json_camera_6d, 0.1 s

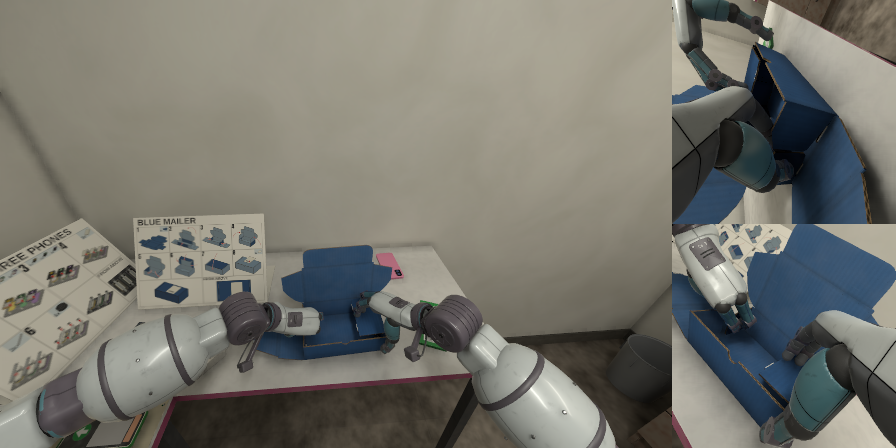R 99 284 690, -23 73 64, -53 -65 55, 94, tips 22 2 153, 30 114 154, 6 119 154. L -91 295 750, -3 36 93, -100 5 -6, 0, tips 20 -49 152, 28 -67 154, 6 -65 154. Base. Head -1 31. Camera 675, 0 -86 -52
{"right": {"position": [0.099, 0.284, 0.690], "rotation": [-0.814, 0.215, -0.539, -0.533, -0.646, 0.547], "gripper": 0.094, "thumb": [0.022, 0.002, 0.153], "index": [0.030, 0.114, 0.154], "middle": [0.006, 0.119, 0.154]}, "left": {"position": [-0.091, 0.295, 0.750], "rotation": [0.066, 0.932, -0.356, -0.997, 0.049, -0.055], "gripper": 0.000, "thumb": [0.020, -0.049, 0.152], "index": [0.028, -0.067, 0.154], "middle": [0.006, -0.065, 0.154]}, "base": [0.000, 0.000, 0.000], "head": [-0.012, 0.544]}

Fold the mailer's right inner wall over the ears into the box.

{"right": {"position": [0.106, 0.286, 0.695], "rotation": [-0.731, 0.241, -0.638, -0.620, -0.623, 0.476], "gripper": 0.094, "thumb": [0.022, 0.003, 0.153], "index": [0.030, 0.113, 0.154], "middle": [0.006, 0.118, 0.154]}, "left": {"position": [-0.092, 0.305, 0.756], "rotation": [0.061, 0.927, -0.370, -0.997, 0.042, -0.058], "gripper": 0.000, "thumb": [0.024, -0.072, 0.143], "index": [0.029, -0.051, 0.147], "middle": [0.006, -0.059, 0.150]}, "base": [0.000, 0.000, 0.000], "head": [-0.012, 0.544]}
